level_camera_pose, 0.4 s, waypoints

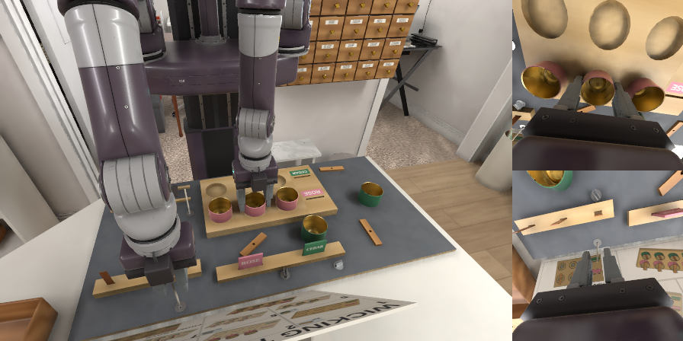R -133 423 227, 0 100 -1, 97 0 24, 24. L 3 463 460, 0 100 1, 97 0 24, 54. Base. Camera 513, 1 62 79, 100 -1 0
R467606307500600499597500524024 L501616365500600501597500524054 B500500500

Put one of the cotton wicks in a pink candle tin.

R467606306500600499597500524000 L501616365500600501597500524044
